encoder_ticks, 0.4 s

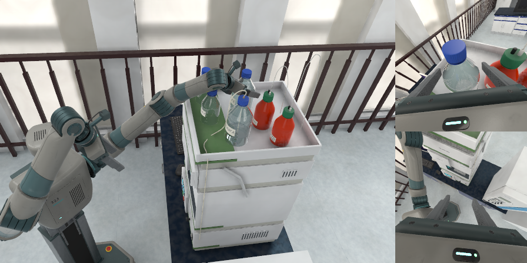R joints 139 1 -58 50 -58 114 -165, 429 93 1811, 8 42 -90, 90 -41 -11, 70. L joints 147 43 -113 43 -131 104 49, 554 765 1793, 13 82 -56, 99 -17 -1, 128. Torso joints 928. Camera 1038 -315 2625, -40 59 -70, 80 60 5
3631,2057,1393,2620,1387,3343,176,70,3716,2536,761,2542,554,3229,2607,128,928

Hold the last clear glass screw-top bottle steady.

3649,2020,1402,2652,1410,3326,242,70,3743,2487,765,2511,557,3265,2583,128,928
